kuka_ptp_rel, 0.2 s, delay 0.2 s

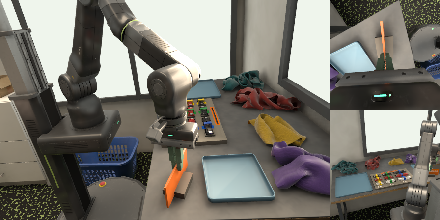R joints 37 48 74 0 58 72, 475 -394 68, 0 0 -100, -95 32 0, 4. Torso joints 422. Base. Camera 510 -841 433, -10 90 -41, 99 6 -11

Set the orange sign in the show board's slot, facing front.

PTP_REL {A1 -1.55, A2 -2.38, A3 0.30, A4 0.02, A5 2.07, A6 0.54}
GRIP(0.0)
